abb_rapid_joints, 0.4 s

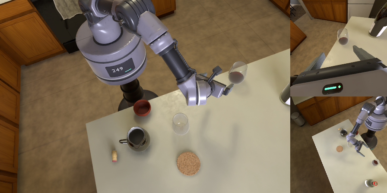R joints -22 64 68 26 84 24, 461 381 163, -42 62 -66, 81 58 2, 110. Torso joints 316. Camera 880 49 918, -53 2 -85, 30 94 -17
MoveAbsJ [-22.0,64.0,68.1,26.5,84.2,24.0], vmax, fine, tool0;
g_MoveTo 110.0;
Set_torso [316.0];

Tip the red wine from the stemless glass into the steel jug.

MoveAbsJ [-24.2,72.9,61.8,35.1,81.3,26.1], vmax, fine, tool0;
